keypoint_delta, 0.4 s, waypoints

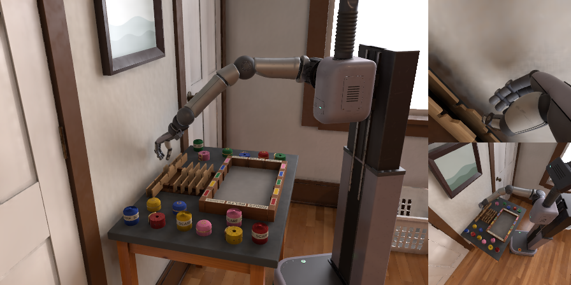R -214 587 1364, 0 100 0, -96 0 27, 14, tips 12 26 105, 18 53 106, 3 52 105, -10 53 102. Base. Camera 679, -1 36 93, 100 2 0

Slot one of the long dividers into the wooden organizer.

R500552499496500502504500499t500500500i500500500m500500500r500501500 B500500500
